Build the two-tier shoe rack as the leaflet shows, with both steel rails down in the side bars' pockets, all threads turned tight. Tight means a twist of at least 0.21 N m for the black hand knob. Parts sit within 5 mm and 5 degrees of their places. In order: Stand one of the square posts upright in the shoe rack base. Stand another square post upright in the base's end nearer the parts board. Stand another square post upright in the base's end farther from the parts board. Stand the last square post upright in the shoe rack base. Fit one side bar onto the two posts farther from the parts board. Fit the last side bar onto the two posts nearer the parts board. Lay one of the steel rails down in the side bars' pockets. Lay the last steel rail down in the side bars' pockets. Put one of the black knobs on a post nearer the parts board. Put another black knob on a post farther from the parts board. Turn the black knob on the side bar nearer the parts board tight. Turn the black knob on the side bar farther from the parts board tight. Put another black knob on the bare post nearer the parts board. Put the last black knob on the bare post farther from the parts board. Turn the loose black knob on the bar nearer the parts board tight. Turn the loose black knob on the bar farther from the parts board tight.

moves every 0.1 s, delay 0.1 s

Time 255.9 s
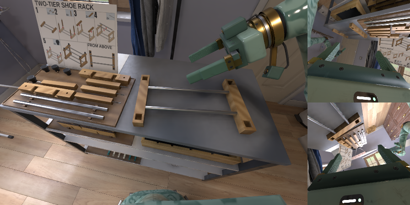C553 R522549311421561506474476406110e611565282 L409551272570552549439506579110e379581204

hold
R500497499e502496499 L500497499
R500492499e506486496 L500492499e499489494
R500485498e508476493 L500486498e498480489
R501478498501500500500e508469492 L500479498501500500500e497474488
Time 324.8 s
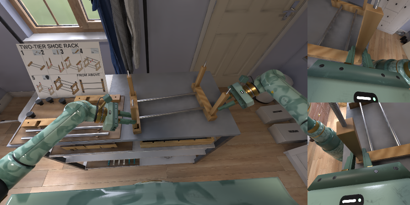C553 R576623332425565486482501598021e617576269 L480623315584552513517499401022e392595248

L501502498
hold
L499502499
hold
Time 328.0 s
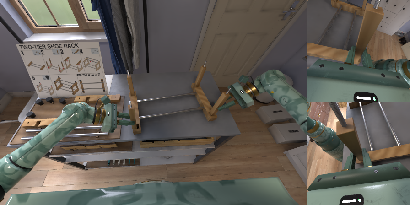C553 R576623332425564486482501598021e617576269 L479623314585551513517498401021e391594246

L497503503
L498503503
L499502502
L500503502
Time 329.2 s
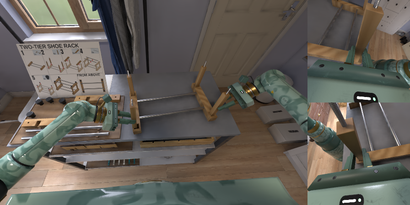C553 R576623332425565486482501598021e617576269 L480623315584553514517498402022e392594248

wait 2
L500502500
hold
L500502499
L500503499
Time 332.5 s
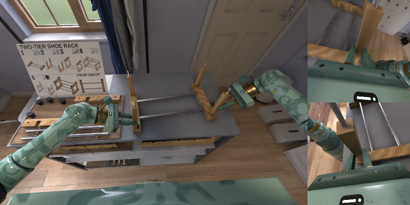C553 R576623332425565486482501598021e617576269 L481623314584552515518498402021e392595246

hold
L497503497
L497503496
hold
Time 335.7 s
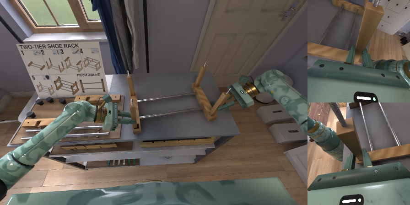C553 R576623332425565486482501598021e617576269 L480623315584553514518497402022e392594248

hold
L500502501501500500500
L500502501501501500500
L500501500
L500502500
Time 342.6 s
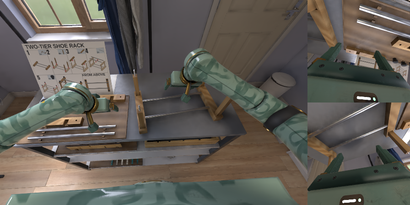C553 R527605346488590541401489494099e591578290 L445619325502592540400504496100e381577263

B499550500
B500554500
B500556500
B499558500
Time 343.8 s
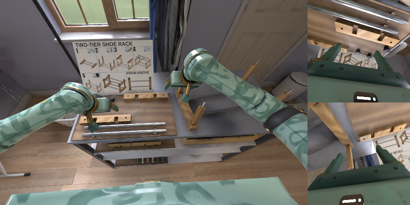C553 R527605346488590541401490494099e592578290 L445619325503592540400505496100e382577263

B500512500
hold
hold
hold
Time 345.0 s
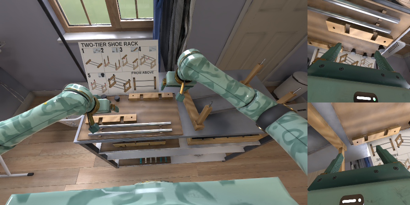C553 R519612350491593536400492495099e581579295 L445622325502592539400503496100e384578263

R454536525491500495500 L501516498499499502500
R456534523492500495500 L502514498
R464528519494500496500 L501512499499500501500
R473520513496500497500 L500509499499500501500
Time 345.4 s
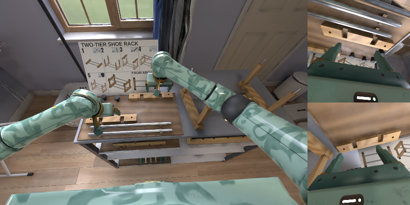C553 R501626360497597524400498496099e555576300 L446629324499593538400501495100e386581263

R486510507498500499500 L500504499500500501500
R495503503 L501501499
hold
hold
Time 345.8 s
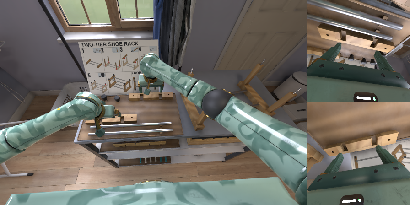C553 R496630363499598521400500496099e548573301 L446631324498593538400500495100e386581263

hold
R499511500 L500510500500501500500
R498522500 L501520500499501500500
R498524500 L502522499499501500500
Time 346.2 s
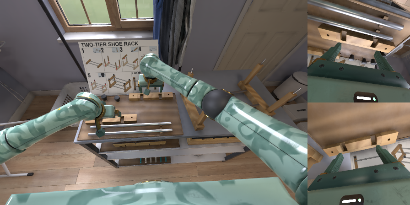C553 R496633363499598521400500496099e546574300 L446633324498593537400500496100e387583262

R499518500 L501518499
R500515499 L500515500
R501514499 L500513500
R501509500 L500508499
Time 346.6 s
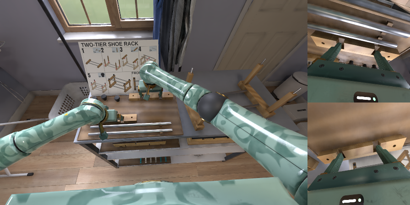C553 R495641363499598521400500496099e544575299 L446641324498593537400500496100e389585261

R500503500 L500503499
R500500500
L500500500
hold
hold
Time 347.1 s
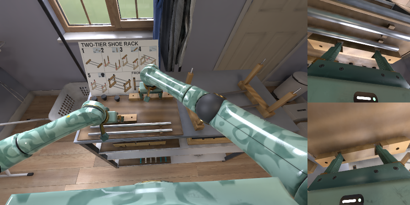C553 R496643364499598521400500496099e543575299 L446643324499593537400500496100e389585261

R500499499500500500460 L500499499500500500460
R500499499500500500460 L500499499500500500460
R500500499500500500460 L500499500500500500460
R500499500500500500490 L500500500500500500490
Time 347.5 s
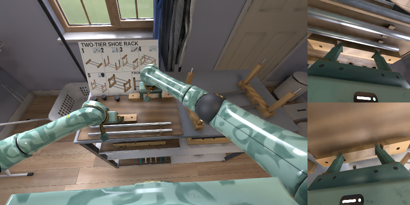C553 R496643363499598521400500496092e543576299 L446643324498593537400500496093e389585261

R500499500500500500490 L500499500500500500490
R500499500500500500490 L500499500500500500490
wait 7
R500499499
hold
hold
R501480499500501500500 L501485499
R503461498500503500500 L503470499500498500500
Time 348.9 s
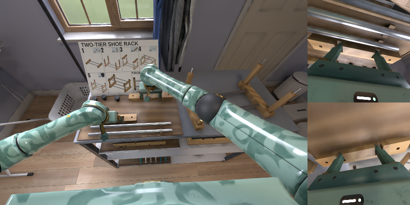C553 R496640363499598521400500497092e545575299 L446641324498593536400500496093e388585261

R514448495498509500500 L511461498498491498500
R525442491496517499500 L519461498496483497500
R533439489495522498500 L526466499495477497500
R536439488495525496500 L528472500495475498500
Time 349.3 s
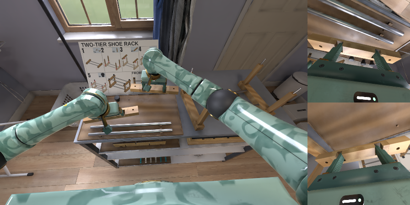C553 R504618360504598517402501518092e554573302 L453626324494595531403502475093e394583270

R537441487495526495500e524473514 L527475499496475498500
R537440488497526495500e535453519 L527475499497475498500
R542445486498527496500e547439518 L528476499497475499500
R550452483498529497500e552440509 L530475499496474499500
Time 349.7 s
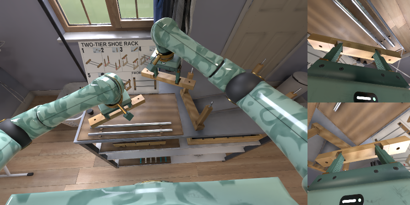C553 R520594355515598510415508552092e569556308 L464616323486596523418502442093e405577284

R558465480499529498500 L532472498497471500500
R563477479502529498500 L535468498498468501500
R567490477503528499500 L539464498499464502500
R568497477504527501500 L543461498499461504500e551438529
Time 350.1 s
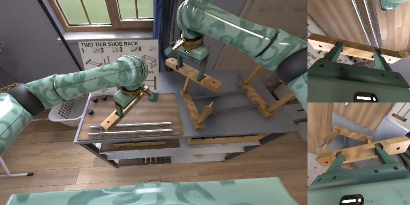C553 R545585347520598505443508582092e593542304 L478604323476597511452499412093e420556300

R568501477504526501500 L544460498500459505500
R566502478504525501500 L543461498502460506500
R556501481503522501500e541501465 L536467498503468506500
R543500485503517500500 L527475498502476505500
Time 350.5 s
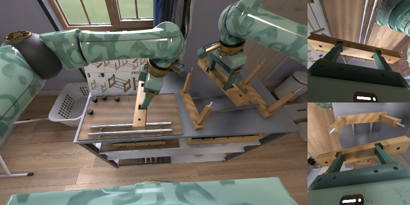C553 R570586338519598504474501597092e614541289 L495588322465594497506499400093e443532305

R524500491502510500500 L514486499501487503500
L504494499501495501500
R500499500
R500498500
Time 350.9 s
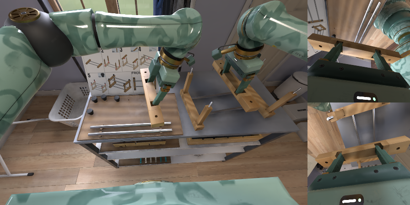C553 R577586336520598504483500599092e618541285 L499585322463593494518501402093e449527304

hold
B502494500
B505485500
B508473501
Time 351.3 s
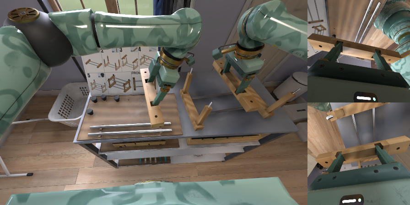C553 R577585336520598504483499599092e620541285 L499585322464593494518501402093e450527305

R503501501 B511463501
B514454501
B516448500
B518442500
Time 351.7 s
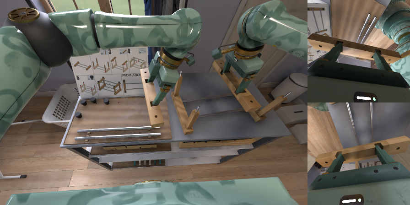C553 R577586336520598504483500599092e619541285 L499585322463593494518501402093e450527305

B519440501
B519439501
B519439501
B517443501
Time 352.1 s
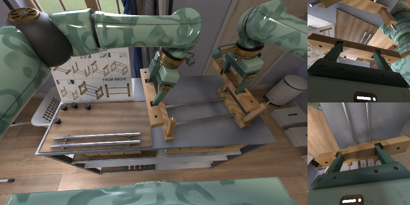C553 R577586336520598504483500599092e618541285 L499585322463593494518501402093e449527304

B516448501
R498498499500500499500 L498499499 B514455500
B511464500
B508474500
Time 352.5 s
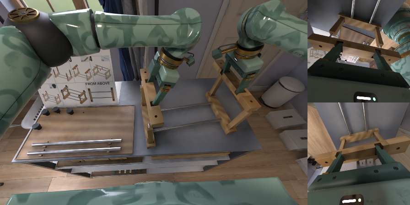C553 R577586336520598504483500599092e617541285 L498585322463593494518501402093e448527304

B504485500
hold
hold
R498498498
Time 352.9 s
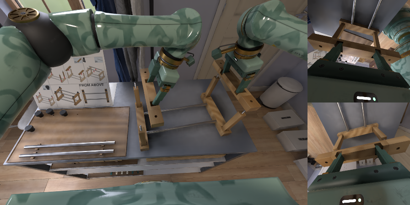C553 R577586336520598504483500599092e618541285 L499585322463593494518501402093e449527305

hold
hold
hold
hold
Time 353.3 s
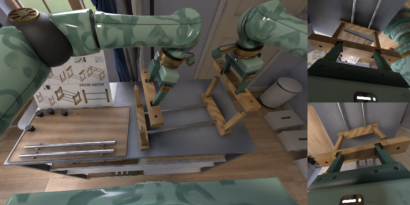C553 R577586336520598504483500599092e618541285 L499585322463593494518501402093e449527304

hold
hold
hold
hold
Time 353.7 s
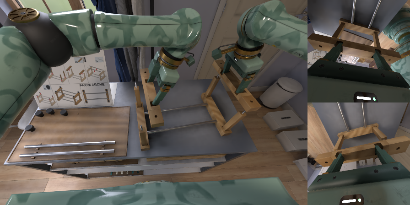C553 R577586336520598504483500599092e618541285 L499585322463593494518501402093e449527304

hold
R509505500500500499500 L482503496500501500500
R517511501 L467508494
R513513501500500499500 L468512494499501500500
R505511500 L479513496
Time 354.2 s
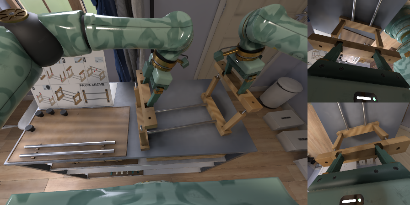C553 R581589336521598503483500599092e620544283 L490587321463593495517501401093e439529305

R502510500 L491513498
R501508500 L497512499
R499505499 L500507499
R499501499
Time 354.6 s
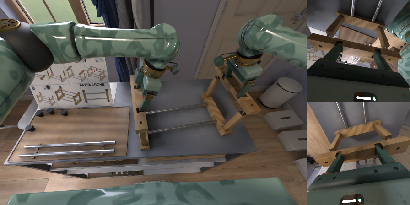C553 R582593337521598503483500599092e620546282 L487593320463593494516500401093e437532305

hold
hold
R500506500 L500506499
R500513500 L500513500e500515500
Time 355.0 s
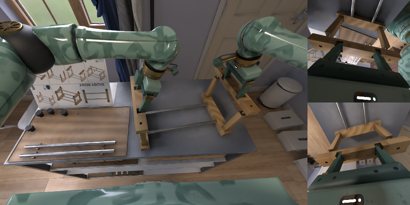C553 R582594337521598504483500599092e620546282 L487593320463593494516500401093e437533305

R500517499 L500517500
R500516499500500500510 L500516500501501500510
R500510499500500500508 L500510499501501500508
hold
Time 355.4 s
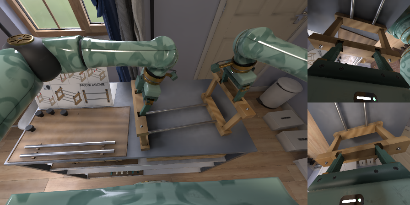C553 R582601337521598503483500599101e620550282 L487600320463593495515501401102e437539305

hold
R500498500 L499497500
R500489500 L500484499
R499479499500500500496 L498470499501499498500
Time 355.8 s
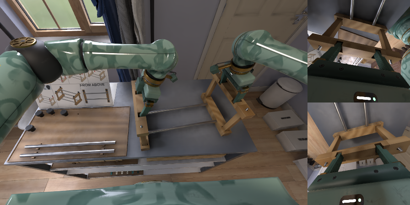C553 R582601337521598503483500599100e620549282 L487600320463593495515501401101e437537305

R495473498501501502500 L487468500509497492500
R489473498502503505485 L475475500518493484500
R476480497505511511500 L465486501524488477500e422515482
R464489495508520517484 L460496501525485473485e415533470
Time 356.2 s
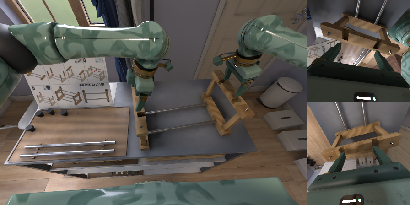C553 R579590337516598505486497599081e620544282 L480588321478597510523515404101e415534302

R457497494509523521500 L459511500521489473500
R455498495508520522485 L459522499517497476474
R454498496506508520500 L464534498510507484500
R454499496506497516486 L470542498504516492479
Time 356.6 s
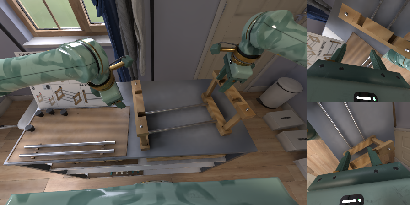C553 R561588334491598516518486597050e621547281 L464594321512593535542527413064e385554280

R455499498507488513500 L476547499500521498500
R459499499508483510493 L481545499499521500487
R466499499508485508500 L484540498499518500500
R475499498506491506500 L487532498500513500500
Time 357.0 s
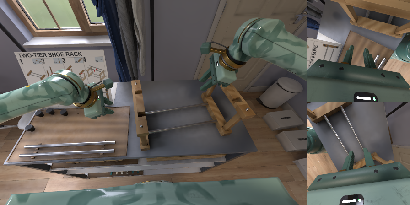C553 R543588334471593522504478598029e618552283 L454613320526592529517526405029e377563266

R487498499503496503500 L493518498500507500500
R496499499 L498506499
hold
hold
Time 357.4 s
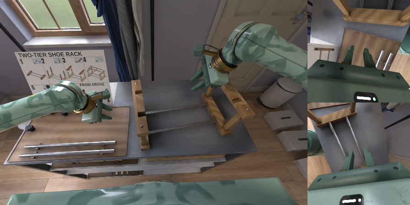C553 R538587333466591524499475597029e617553284 L452619320529592527508525404029e376564264

hold
hold
B500501500
B498505500
B496511500
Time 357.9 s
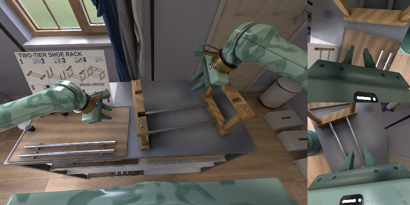C553 R538588333466591524499475597029e617553284 L452619320528592527508525404029e375564263

B494517500
B493523500
B491528499
B490532499
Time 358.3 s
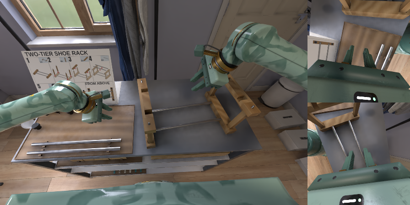C553 R538587333466591524499475597029e617553284 L452619320529592527509525404029e376564264

B488537500
B486541500
B485544500
B484547499
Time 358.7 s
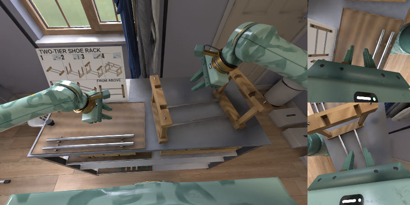C553 R538587333466591524499475597029e617553284 L452619320528592527509525404029e376564264

B484549499
B483551499
B483551500
B483551500
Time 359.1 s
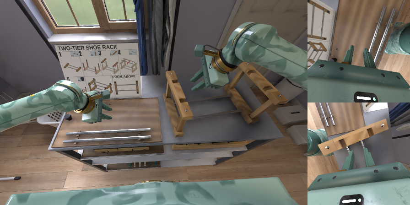C553 R538587333466591524499475597029e618553284 L452619320529592527509525404029e376564264

B483551500
B484549499
B485547499
B486545500
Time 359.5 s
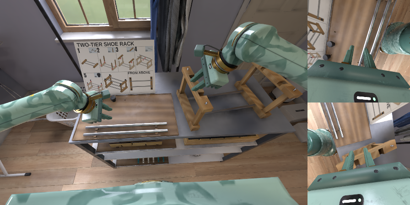C553 R538587333466591524499475597029e617553284 L452619320529592527509525404029e376564264

B486542500
B487538500
B489534499
B491529500
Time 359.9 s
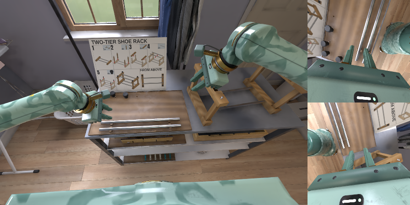C553 R539587333467591524499475597029e618553284 L452619320529592527509526404029e376564264

B492523500
B494518500
B496512500
B498506500
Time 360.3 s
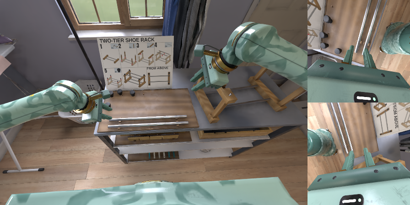C553 R539587333467591524499475597029e618553284 L452619320529592527509525404029e376564264

hold
hold
hold
hold
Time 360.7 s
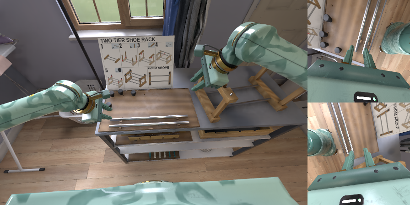C553 R538587333466591524499475597029e617553284 L452619320529592527509525404029e376564264

R499502499
R499518499497499500500 L500504499497500500500
R499536498494499499500 L500509498493501499500
R498550499491499499500 L500513497491502499500
